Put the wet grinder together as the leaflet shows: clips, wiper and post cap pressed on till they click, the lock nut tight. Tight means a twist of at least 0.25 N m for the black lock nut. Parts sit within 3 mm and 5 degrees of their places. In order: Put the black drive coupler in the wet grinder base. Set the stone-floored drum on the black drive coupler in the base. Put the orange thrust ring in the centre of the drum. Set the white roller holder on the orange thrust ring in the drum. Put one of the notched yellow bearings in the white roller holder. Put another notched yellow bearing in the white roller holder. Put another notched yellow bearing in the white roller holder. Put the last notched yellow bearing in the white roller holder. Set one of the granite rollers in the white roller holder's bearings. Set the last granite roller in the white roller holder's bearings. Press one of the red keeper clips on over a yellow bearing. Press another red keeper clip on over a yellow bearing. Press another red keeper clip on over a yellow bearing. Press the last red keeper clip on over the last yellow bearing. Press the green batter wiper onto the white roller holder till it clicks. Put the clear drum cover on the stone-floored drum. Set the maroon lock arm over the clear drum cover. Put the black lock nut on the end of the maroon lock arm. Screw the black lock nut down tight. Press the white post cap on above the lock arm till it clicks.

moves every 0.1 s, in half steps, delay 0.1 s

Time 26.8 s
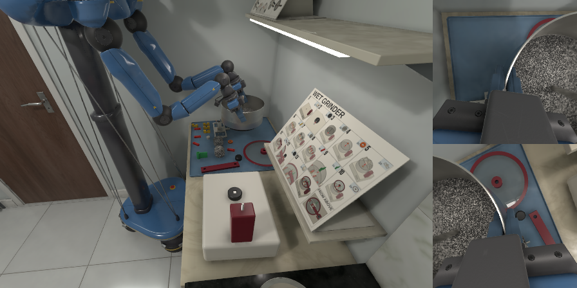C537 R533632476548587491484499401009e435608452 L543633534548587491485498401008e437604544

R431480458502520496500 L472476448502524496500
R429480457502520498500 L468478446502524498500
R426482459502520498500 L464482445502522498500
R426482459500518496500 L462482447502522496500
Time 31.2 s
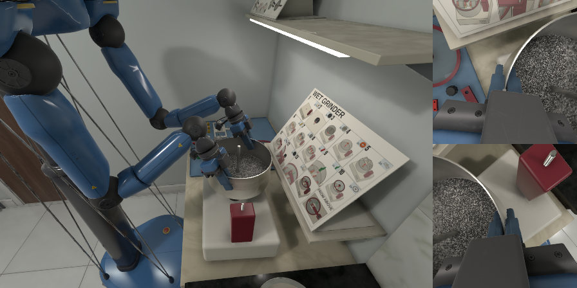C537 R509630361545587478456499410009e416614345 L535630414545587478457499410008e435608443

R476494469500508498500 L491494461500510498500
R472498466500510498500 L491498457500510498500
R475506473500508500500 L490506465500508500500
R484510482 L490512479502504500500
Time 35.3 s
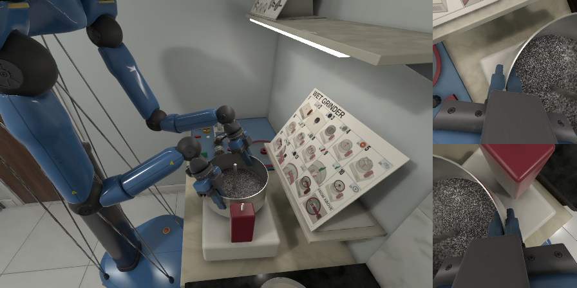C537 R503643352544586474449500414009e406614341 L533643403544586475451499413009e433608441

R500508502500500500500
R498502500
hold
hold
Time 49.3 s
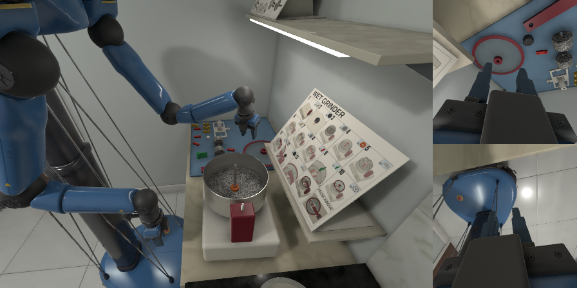C537 R442684345500600500508500400026e366602340 L535632440518595527418500557044e450600440

L496532614489460507500
L489534613487458505500
L483534613485456504500
L479532612484454502500
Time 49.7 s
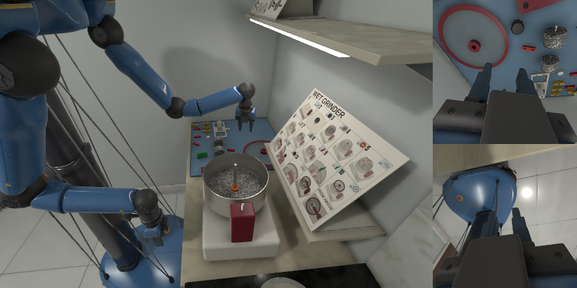C537 R442684345500600500508500400026e366602340 L534641469505598520403500526044e452599452

L475532612482450502500
L469534609480446500500
L465534607480444498500
L459534604478440495500
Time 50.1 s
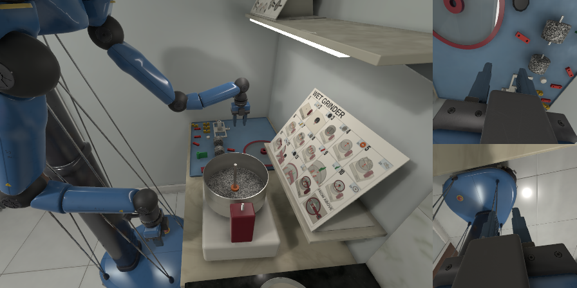C537 R442684345500600500508500400026e366602340 L528649494499600505401500486044e453598465

L456532601479436491500
L452530601479432487500
L450530599480428484500
L448532595480426480500
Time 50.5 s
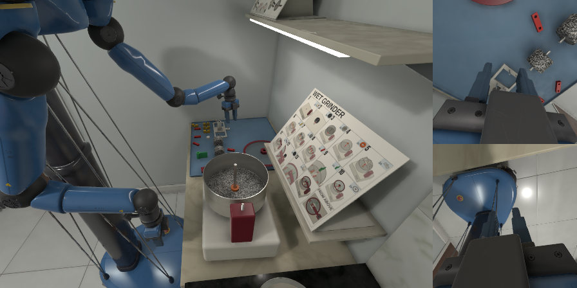C537 R442684345500600500508500400026e366602340 L518656517508599490421500439044e447597478

L447530590483426478500
L450526585487428476500
L453524575491432477500
L461518558494446481500
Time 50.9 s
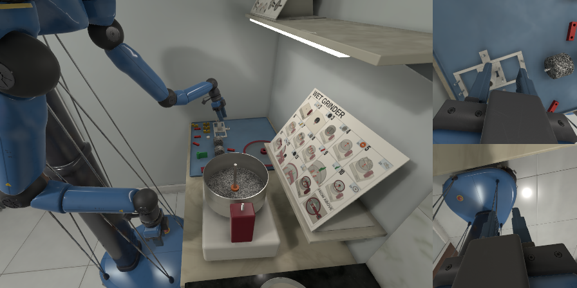C537 R442684346500600500508500400026e366602340 L506663537532594488467500406044e435601485

L473512541498462486500
L487506521501480492500
hold
L500500500
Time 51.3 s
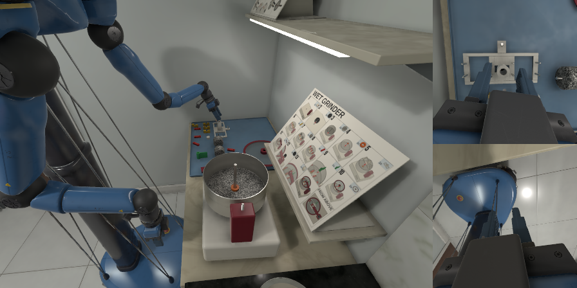C537 R442684345500600500508500400026e366602340 L501665544543590496490500400044e428604484

hold
L500504500
L498526500500498502500
L498548498
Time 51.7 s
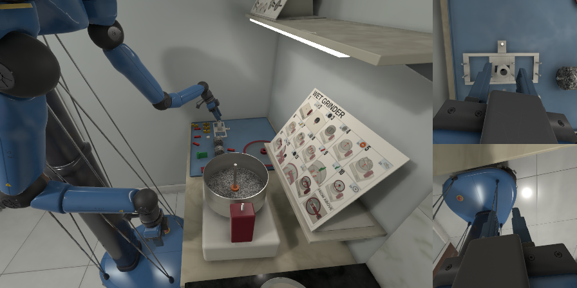C537 R442684345500600500508500400026e366602340 L501666544542591496490500400044e428604484

L500552498
L500544500
L500524500
hold
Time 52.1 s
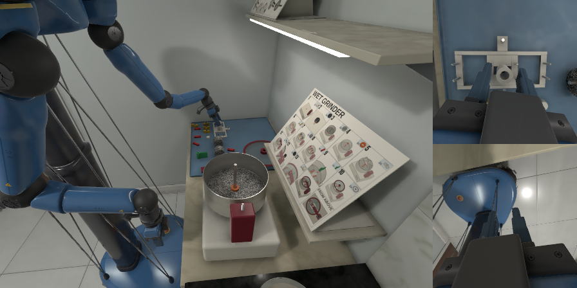C537 R442684345500600500508500400026e366602340 L501677544542591496491499400044e429603485

hold
hold
L500500500
L500500500500500500460
L500500500500500500460
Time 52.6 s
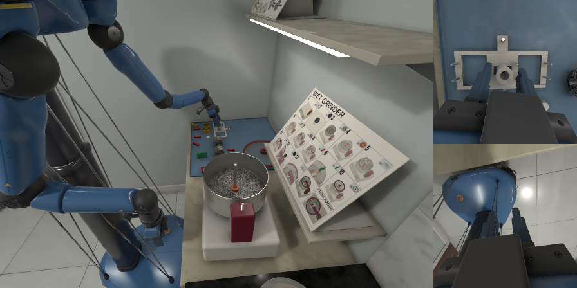C537 R442684345500600500508500400026e366602340 L501677544542591496491500400044e429603485

L500500500500500500460
L500500500500500500462
hold
hold
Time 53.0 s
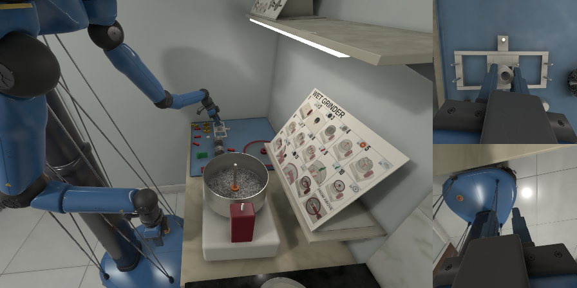C537 R442684345500600500508500400026e366602340 L501677544542591496491500400025e429603485

L502486496
L505462491
L511438477
L521418458
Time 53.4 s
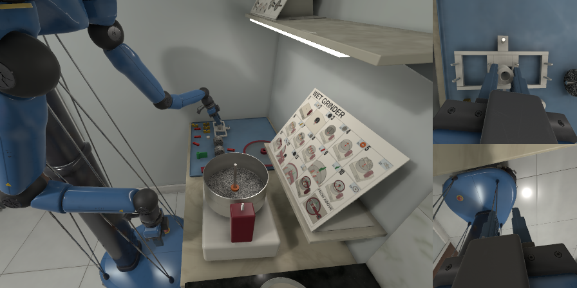C537 R442684346500600500508500400026e366602340 L502673543542591496491500400025e429604484

L530412437
L536420418
L539430406500502500500
L540440398
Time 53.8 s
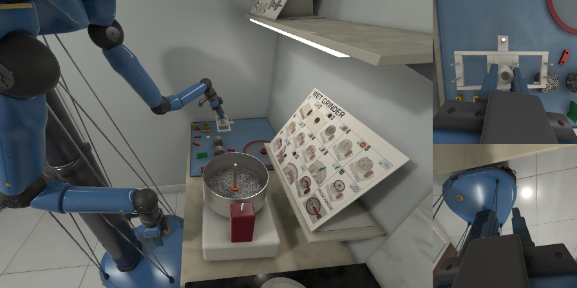C537 R442684345500600500508500400026e366602340 L507657533542591497491500400025e427607475

L539448392
L537450390
L533450389498502500500
L530450387
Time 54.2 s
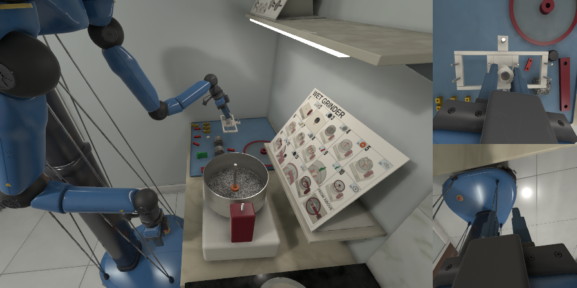C537 R442684345500600500508500400026e366602340 L516643507541591497491501400025e427609466

L526450386
L524448386
L520448386
L516448385498502500500
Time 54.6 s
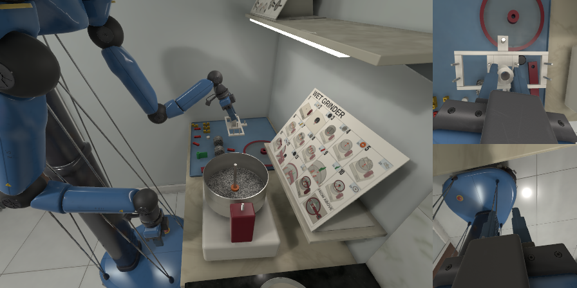C537 R442684345500600500508500400026e366602340 L522632481541591496490500400025e428610460

L512450385
L509450386500502500500
L506450386500502500500
L504450384
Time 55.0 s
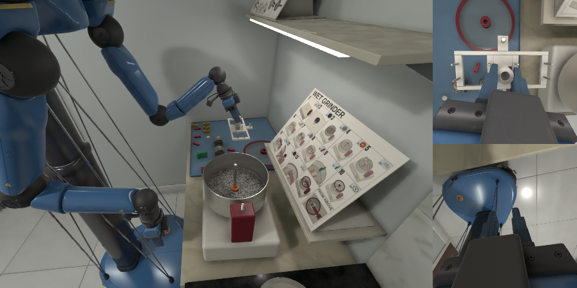C537 R442684345500600500508500400026e366602340 L525621456541591496490500401025e433609453

L500450383498502500500
L496452385
L490456384
L488460382500502500500
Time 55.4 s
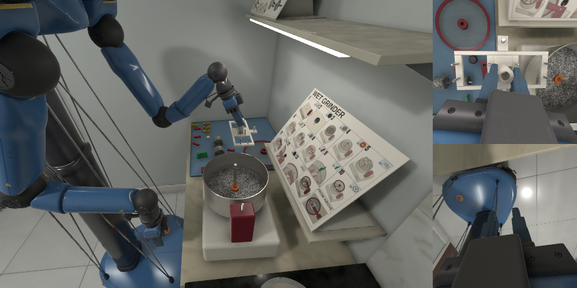C537 R442684345500600500508500400026e366602340 L525610430541591495489500401025e439606444

L484468381
L480480379
L476494382
L473502388
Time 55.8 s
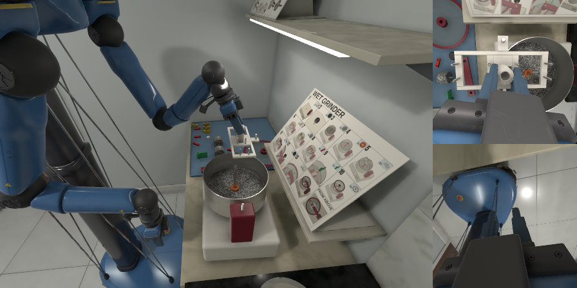C537 R442684345500600500508500400026e366602340 L521603403541591495488500401025e443602431

L475510406498502500500
L480518431
L487518458
L494510485
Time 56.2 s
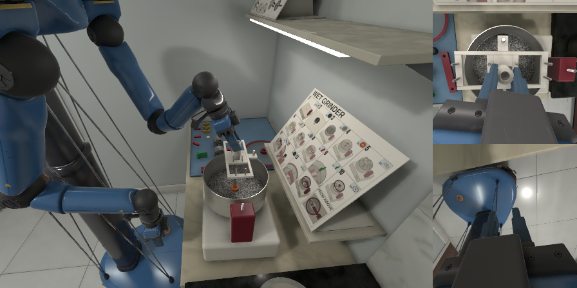C537 R442684345500600500508500400026e366602340 L516605382541591495488500401025e441601422

hold
hold
L500498500
L500502500
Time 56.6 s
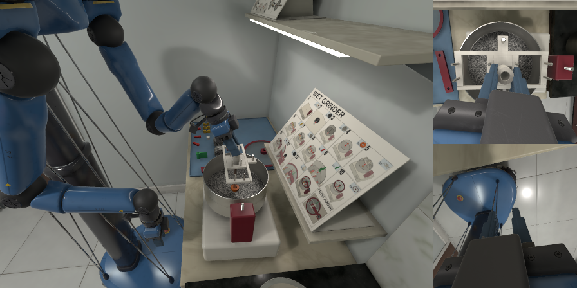C537 R442684345500600500508500400026e366602340 L515607380541591494487499401025e440601422

L500508500500500498500
L498514500
L498518502
L500528502
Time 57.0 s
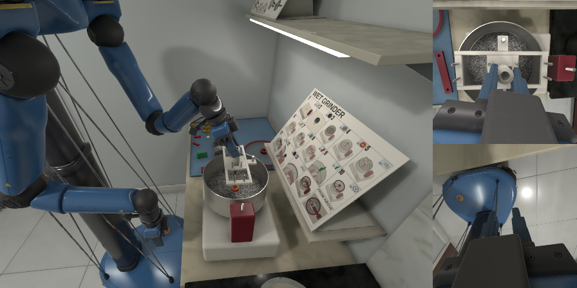C537 R442684345500600500508500400026e366602340 L515609380542591494487500401025e439602423

L500544500
L500554500
L500556500
L500558500
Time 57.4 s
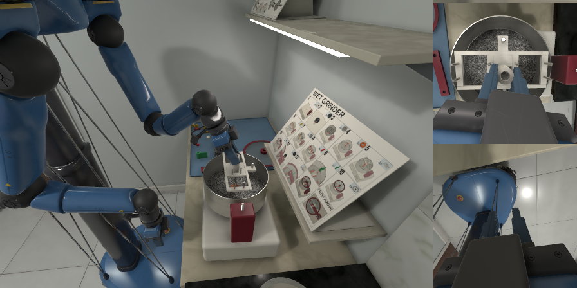C537 R442684345500600500508500400026e366602340 L515618380542591494487500401025e435604425

L500558500
L500558500
L500558500
L500548500
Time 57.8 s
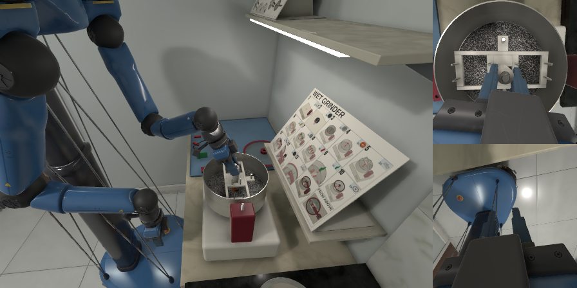C537 R442684345500600500508500400026e366602340 L515631380542591494487500401025e431607429

L500530500
L498514500
hold
L500502500
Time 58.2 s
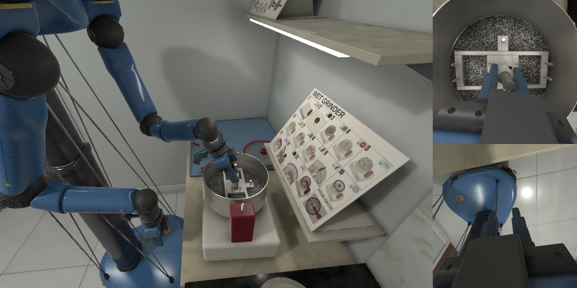C537 R442684345500600500508500400026e366602340 L515639380542591494487500401025e429608430

hold
hold
L500504500500500500519
hold
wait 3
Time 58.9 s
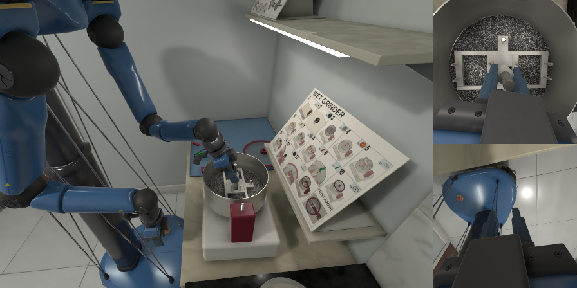C537 R442684345500600500508500400026e366602340 L515639380542590494487500401025e429608430

hold
hold
hold
L500474500500500500513
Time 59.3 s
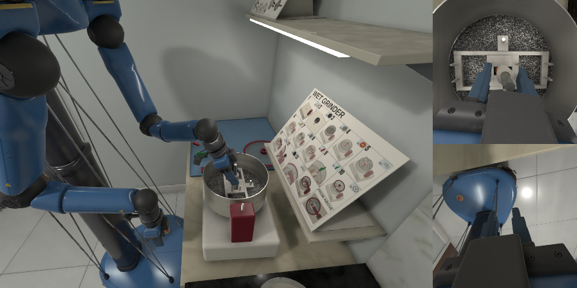C537 R442684345500600500508500400026e366602340 L515639380542591494487500401044e429608430

L500446500
L502420504
L507404511
L515406526500496502500
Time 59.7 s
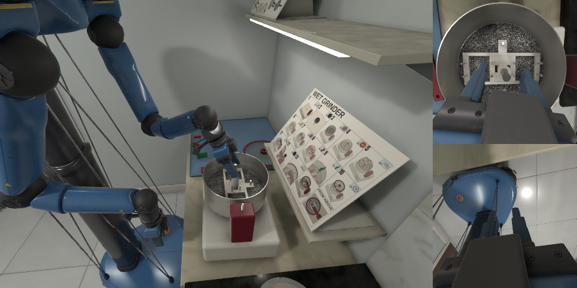C537 R442684345500600500508500400026e366602340 L515626380542590494487500401057e432606428

L523422545502492502500
L534452569502488502500
L542484590500484504500
L540512603499480506500
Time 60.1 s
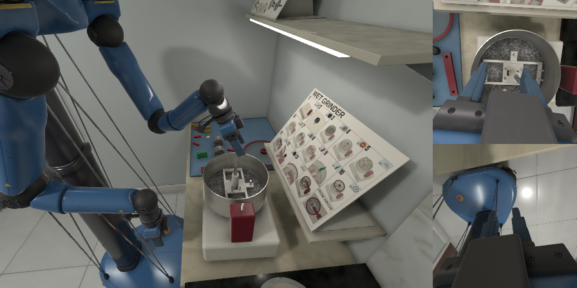C537 R442684345500600500508500400026e366602340 L521612392541591497494500400057e440603427

L537532609501476506500
L531540612501472506500
L527540612499470506500
L519542613499470508500
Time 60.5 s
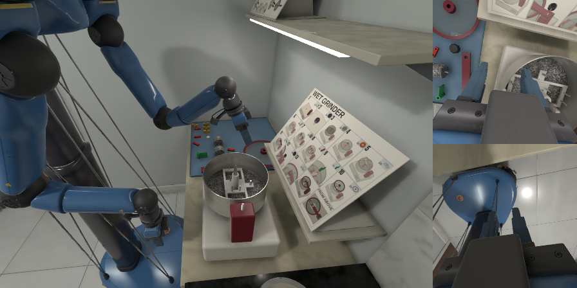C537 R442684346500600500508500400026e366602340 L529618414537593504511500401057e442604436

L513544614499468508500
L509544614499464508500
L502544615499464508500
L496542614497464508500
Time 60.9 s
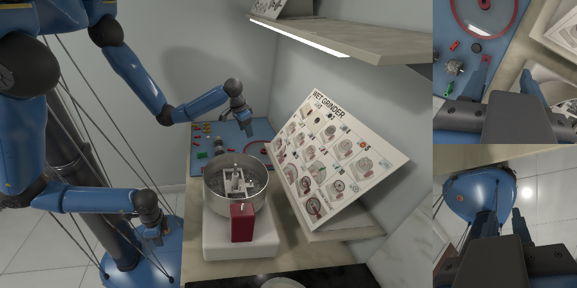C537 R442684345500600500508500400026e366602340 L532629443528595511539500408057e443604444

L491542614495462507500
L485542613495460507500
L481542612495460507500
L475542610495460507500
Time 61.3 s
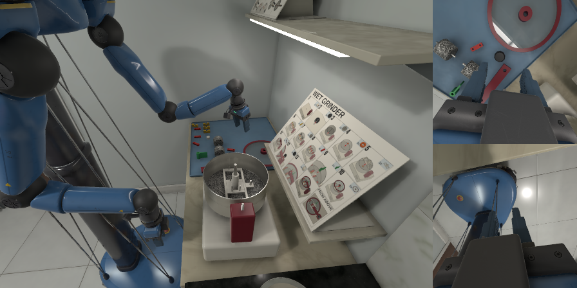C537 R442684345500600500508500400026e366602340 L529639468518597514564500423057e443605453

L469542609495460505500
L463542606493462505500
L457542604493462505500
L453542603493462505500
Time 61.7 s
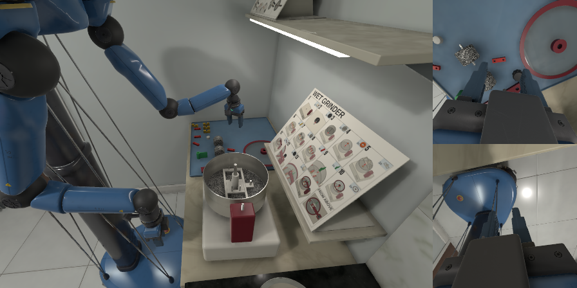C537 R442684345500600500508500400026e366602340 L523647490509599513582500443057e442604461

L450542601494464503500
L444542596494464503500
L439542593492466503500
L435542591492468501500
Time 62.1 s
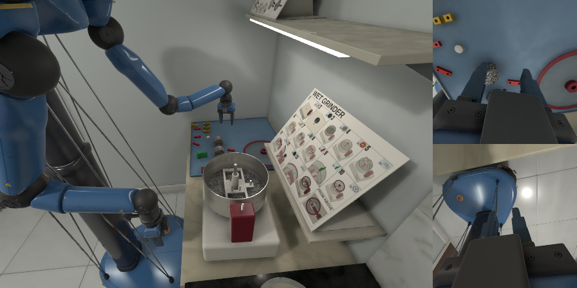C537 R442684345500600500508500400026e366602340 L510658515502600508596500472057e440604470

L429542586494470501500
L426540584496472502500
L422540579496476502500
L423540573496480500500
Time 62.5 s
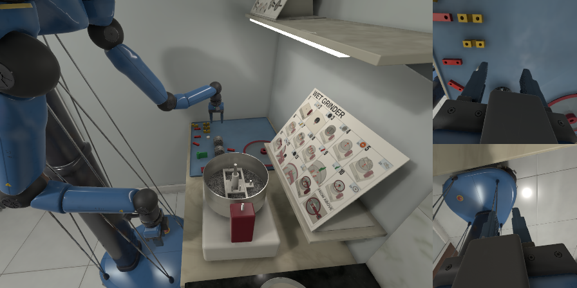C537 R442684345500600500508500400026e366602340 L496667532500600503600500493057e435603479

L426536564496482500500
L438528549498488500500
L456520533500492500500
L476512517
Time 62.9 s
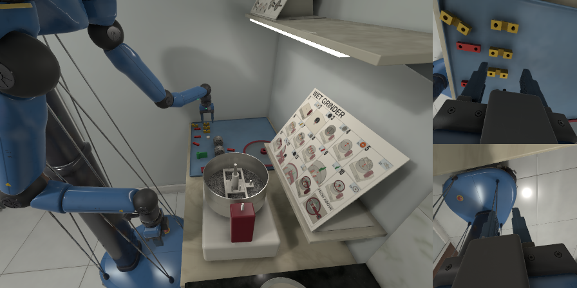C537 R442684346500600500508500400026e366602340 L479675547500600500600500507057e431602485

hold
hold
hold
L500520498
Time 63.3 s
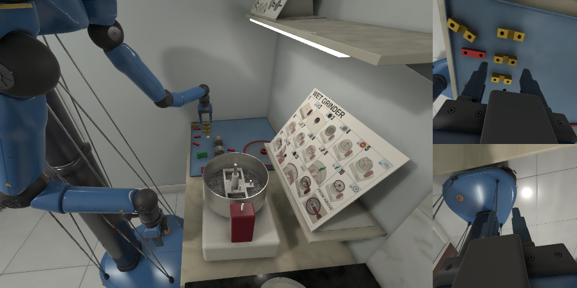C537 R442684345500600500508500400026e366602340 L477676549500600500600500508057e430602486

L502542496
L502546496
L502536500
L500520500
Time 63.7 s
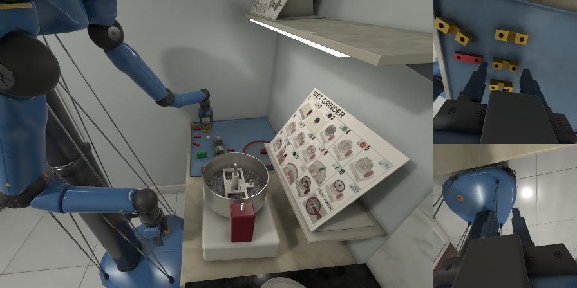C537 R442684345500600500508500400026e366602340 L478685548500600500600500508057e431601488

hold
hold
hold
L500498500500500502460
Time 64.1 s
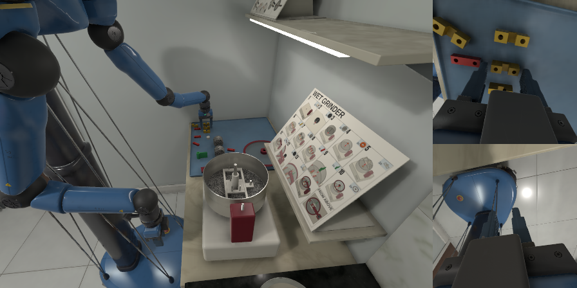C537 R442684345500600500508500400026e366602340 L478686548500600500600500508057e432601489

L500500500500500502460
L502500500500500500460
hold
L500498500500500500460
